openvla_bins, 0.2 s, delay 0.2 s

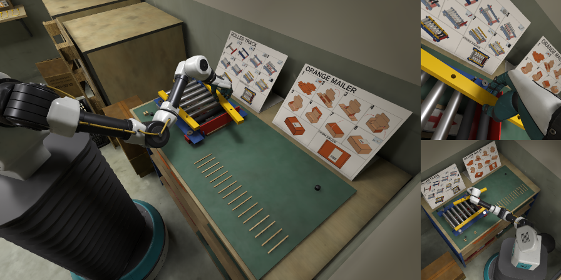R 51 -194 1019, 7 68 73, 91 -34 24, 22, tips 15 28 124, 24 65 126, 6 65 125, -10 42 56, -22 42 51. Base. Camera 757, -6 -68 -73

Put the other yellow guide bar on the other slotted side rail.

128 128 128 128 128 128 19 128 128 128 128 128 128 128 128 128 128 128 128 128 128 128 139 114 142
